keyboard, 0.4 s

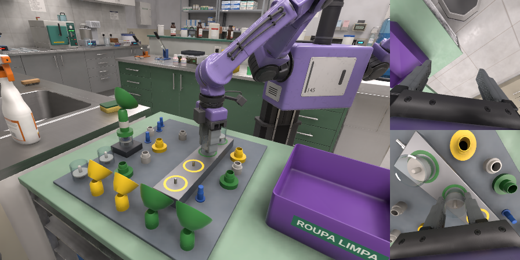R 50 306 533, 0 100 0, 44 0 -90, 41. L 592 89 515, 0 100 0, 98 0 20, 94. Base. Camera 371, 2 44 90, 100 -4 0

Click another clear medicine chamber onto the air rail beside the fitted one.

R> z15
